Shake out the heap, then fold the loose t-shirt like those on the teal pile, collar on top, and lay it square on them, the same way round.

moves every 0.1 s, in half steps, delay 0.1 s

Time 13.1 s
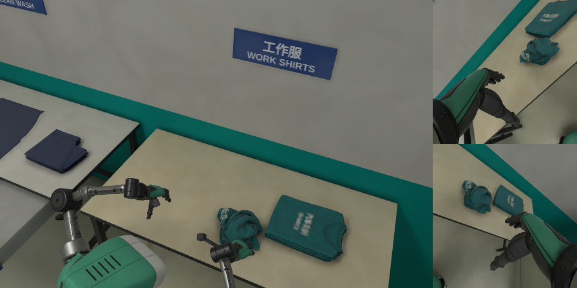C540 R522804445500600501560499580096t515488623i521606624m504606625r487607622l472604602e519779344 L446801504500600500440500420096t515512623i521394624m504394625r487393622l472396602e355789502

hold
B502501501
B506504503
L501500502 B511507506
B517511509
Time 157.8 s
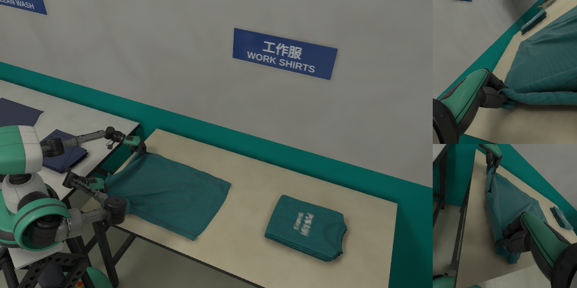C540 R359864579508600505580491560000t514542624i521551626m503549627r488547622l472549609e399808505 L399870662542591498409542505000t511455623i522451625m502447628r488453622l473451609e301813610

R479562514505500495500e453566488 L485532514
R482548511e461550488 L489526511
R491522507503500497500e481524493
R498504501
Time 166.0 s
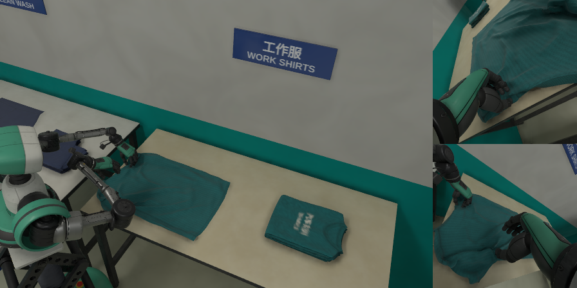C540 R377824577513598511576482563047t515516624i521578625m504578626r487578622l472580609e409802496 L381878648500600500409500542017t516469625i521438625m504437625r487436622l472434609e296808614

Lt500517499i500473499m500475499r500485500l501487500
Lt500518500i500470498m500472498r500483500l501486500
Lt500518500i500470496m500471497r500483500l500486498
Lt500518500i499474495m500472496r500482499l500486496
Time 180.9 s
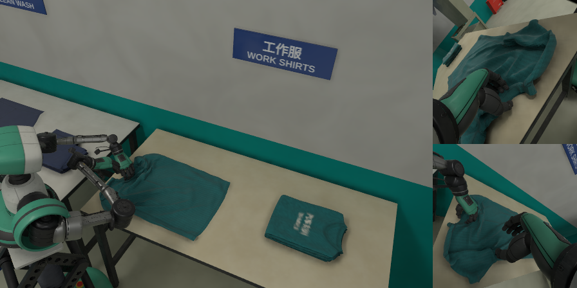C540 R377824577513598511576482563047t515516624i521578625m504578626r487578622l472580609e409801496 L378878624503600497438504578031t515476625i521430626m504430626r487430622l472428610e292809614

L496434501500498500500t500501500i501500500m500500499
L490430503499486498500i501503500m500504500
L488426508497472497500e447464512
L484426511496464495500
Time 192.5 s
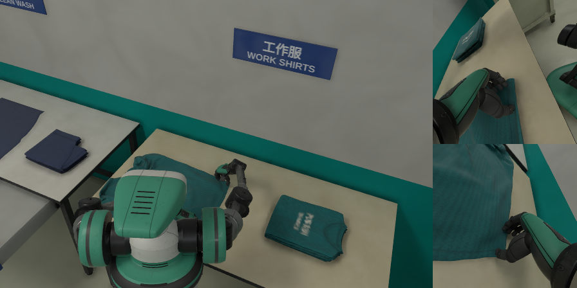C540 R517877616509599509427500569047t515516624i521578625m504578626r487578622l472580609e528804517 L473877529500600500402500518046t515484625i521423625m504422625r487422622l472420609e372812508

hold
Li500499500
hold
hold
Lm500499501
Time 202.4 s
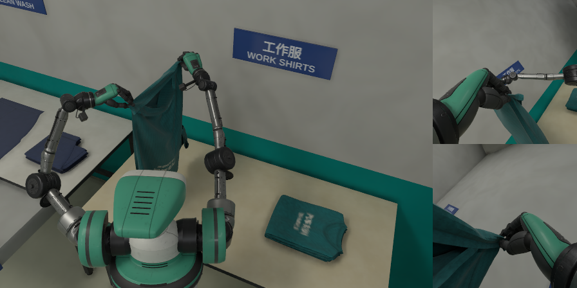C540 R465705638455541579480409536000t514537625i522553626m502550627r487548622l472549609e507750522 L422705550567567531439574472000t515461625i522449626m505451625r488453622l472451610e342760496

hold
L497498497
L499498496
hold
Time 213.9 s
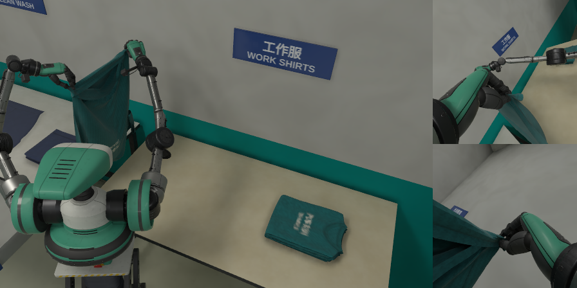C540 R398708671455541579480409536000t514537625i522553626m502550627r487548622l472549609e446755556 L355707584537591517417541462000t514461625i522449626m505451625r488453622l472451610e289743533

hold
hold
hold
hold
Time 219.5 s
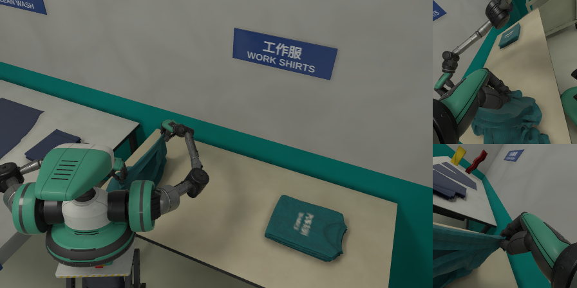C540 R435825654469588536442453567000t514537625i522552626m502550627r487548622l472549609e482800541 L393825566517598500402517496000t515460625i522449626m505451625r488453622l472451610e283791537

R501498498 L502498499
R505498496 L503498497
R507498496 L505498496
hold
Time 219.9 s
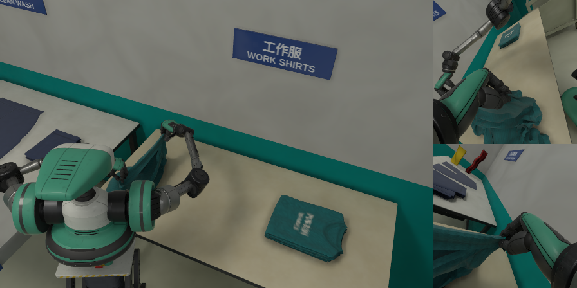C540 R436824654469588536442453567000t514537625i522552626m502550627r487548622l472549609e483800541 L393824566517598500402517496000t515460625i522449626m505451625r488453622l472451610e283791537

hold
hold
hold
hold
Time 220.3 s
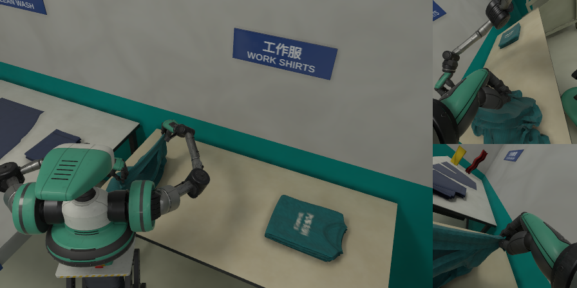C540 R436824654469588536442453567000t514537625i522552626m502550627r487548622l472549609e483800540 L394824566517599500402517496000t515460625i522449626m505451625r488453622l472451610e284791537

hold
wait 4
B499499500
B498495500
B495490500
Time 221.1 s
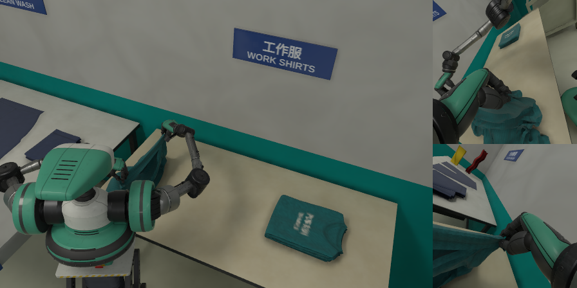C540 R436824653469588535442453567000t514537625i522552626m502550627r487548622l472549609e483800540 L394824566517598500402517496000t515460625i522449626m505451625r488453622l472451610e284791537

B492486500
B490482500
B488477500
B486472500
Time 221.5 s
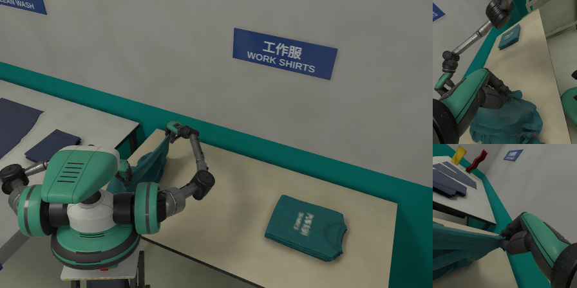C540 R443824650469588536442453567000t514537625i522552626m502550627r487548622l472549609e489800537 L401824562517598500402517496000t515460625i522449626m505451625r488453622l472451610e289791534

B484469500
B482466500
B480462500
B478459501
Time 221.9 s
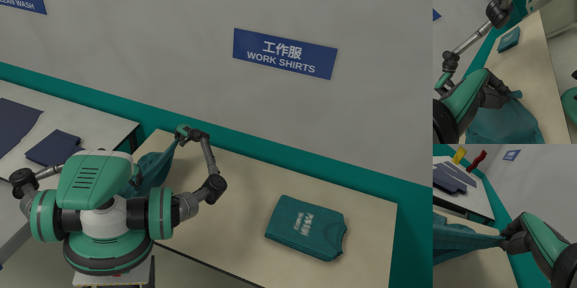C540 R457825644469588535442453567000t514537625i522552626m502550627r487548622l472549609e502800531 L415824556517598500402517496000t515460625i522449626m505451625r488453622l472451610e302791528

B477457501
B476455500
B476453500
B475452500
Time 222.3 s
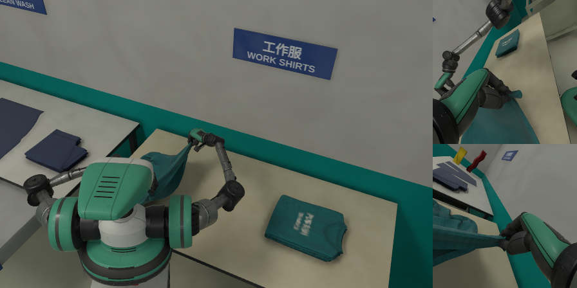C540 R476824635469588536442453567000t514537625i522552626m502550627r487548622l472549609e520800523 L433824547517598500402517496000t515460625i522449626m505451625r488453622l472451610e321791519

B474452500
B474452500
B475452501
B475452501
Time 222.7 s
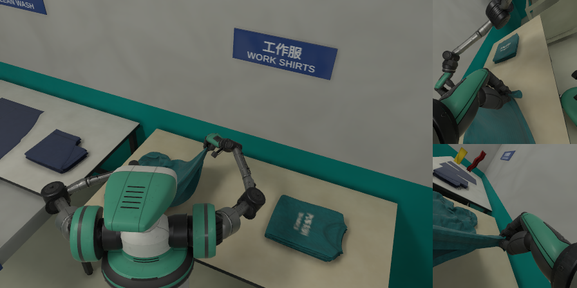C540 R497824625469588536442453567000t514537625i522552626m502550627r487548622l472549609e541800513 L454824537517598500402517496000t515460625i522449626m505451625r488453622l472451610e342791509

B476454500
B477456500
B478458500
B478460500
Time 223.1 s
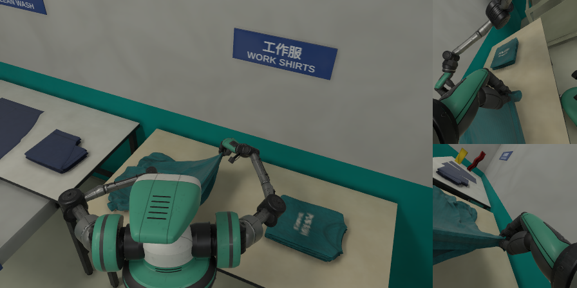C540 R517824616469588535442453567000t514537625i522552626m502550627r487548622l472549609e561800504 L474824528517599500402517496000t515460625i522449626m505451625r488453622l472451610e362791500

B480463500
B482466500
B484470500
B486474500
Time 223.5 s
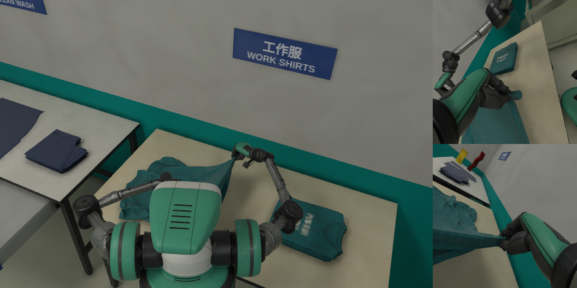C540 R532824608469588536442453567000t514537625i522552626m502550627r487548622l472549609e577800496 L490824520517599501402517496000t515460625i522449626m505451625r488453622l472451610e378791492

B489478500
B491482500
B493487500
B496492500
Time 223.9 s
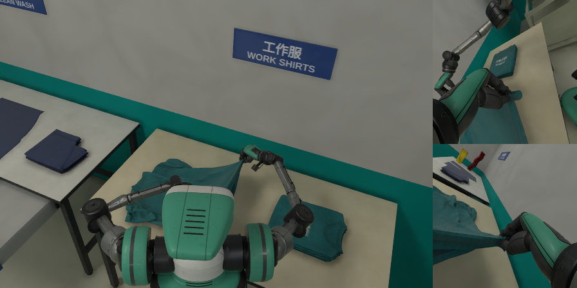C540 R541824604469588535442453567000t514537625i522552626m502550627r487548622l472549609e587800491 L499824516517599501402517496000t515460625i522449626m505451625r488453622l472451610e388791487

hold
hold
hold
hold
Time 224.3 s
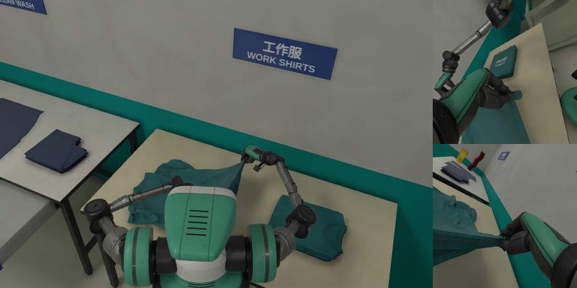C540 R542824603469588535442453567000t514537625i522552626m502550627r487548622l472549609e589800490 L500824516517598500402517496000t515460625i522449626m505451625r488453622l472451610e390791486

hold
hold
hold
hold
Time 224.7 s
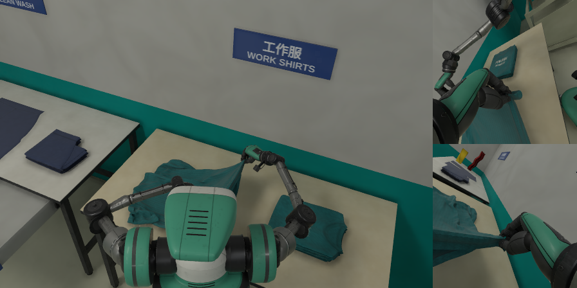C540 R542824603469588535442453567000t514537625i522552626m502550627r487548622l472549609e589800490 L500824515517599500402517496000t515460625i522449626m505451625r488453622l472451610e390791486

hold
hold
hold
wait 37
R513528494497500497500 L513528494501504502500
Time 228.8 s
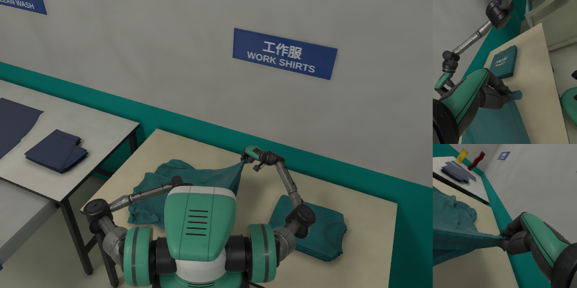C540 R542824603469588535442453567000t514537625i522552626m502550627r487548622l472549609e589800490 L500824516517598500402517496000t515460625i522449626m505451625r488453622l472451610e390791486

R524556489495500491500 L526558489501506504500
R532572487493500489500 L531572485499506504500
R530568488493500489500 L532570487499508504500
R530570488493500489500 L531570485502508506500
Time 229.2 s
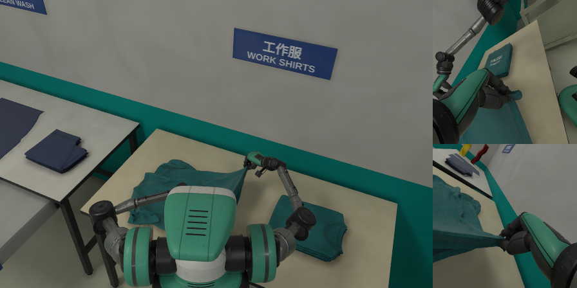C540 R547836601474591532440459568000t514537625i522552626m502550627r487548622l472549609e590802489 L505836513515599499401515499000t515460625i522449626m505451625r488453622l472451610e394795488

R530568488493500489500 L531570485502508506500
R529568486493498489500 L529568486501506504500e532522510
R527568486493498489500 L529568486501506504500e532522510
R524562489495500491500 L526562489501506504500e529522507
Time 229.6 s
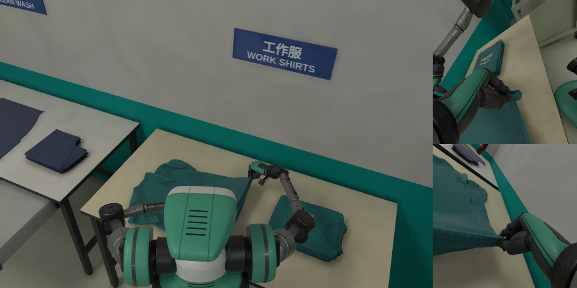C540 R554851598481594527436467570000t514537625i522552626m502550627r487548622l472549609e589806487 L511851510511599499401511505000t515460625i522449626m505451625r488453622l472451610e401801491

R520554490495500491500 L522554490501506504500
R518548491495498491500 L518548491501504504500
R516548491493498491500 L518550491501504502500
R514548492493498491500 L518550489501506502500
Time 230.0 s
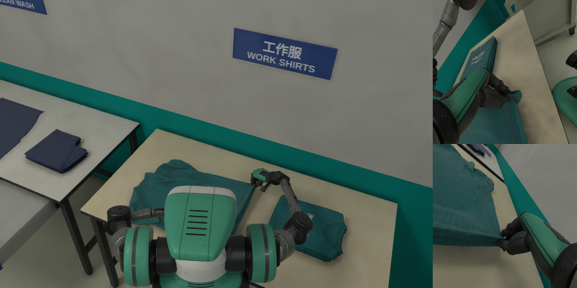C540 R558863596487596523434474570000t514537625i522552626m502550627r487548622l472549609e588808487 L516863508508600499401508509000t515460625i522449626m505451625r488453622l472451610e407806492

R516548491495498491500 L518548491501506504500
R517550493495498491500 L518550491501504504500
R517546493495500491500 L518546491501504504500
R511528495496500495500 L511528495
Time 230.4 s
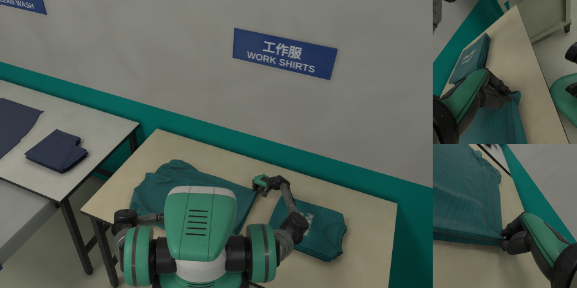C540 R562873594493598519431481570000t514537625i522552626m502550627r487548622l472549609e584810489 L520874506505600499401505512000t515460625i522449626m505451625r488453622l472451610e413811492

hold
hold
L499500498
hold
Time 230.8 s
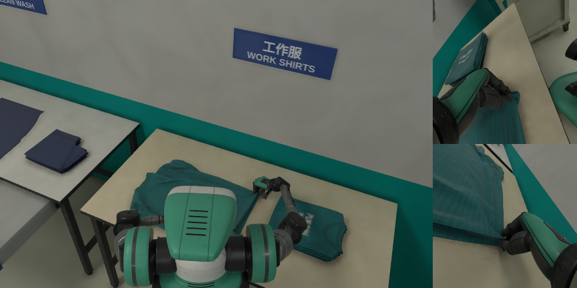C540 R563876593494598518431483570000t514537625i522552626m502550627r487548622l472549609e583811489 L521876506505600499401505513000t515460625i522449626m505451625r488453622l472451610e415812492

R500500500
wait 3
Lt506462479i496523489m500509495r499497500l499497500
Lt502485493i499501499m499494499r499489501l498488501
Lt500514500i500482500m499481501r499477502l499476501
Lt500525500i500476500m499477501r500477500l501475500
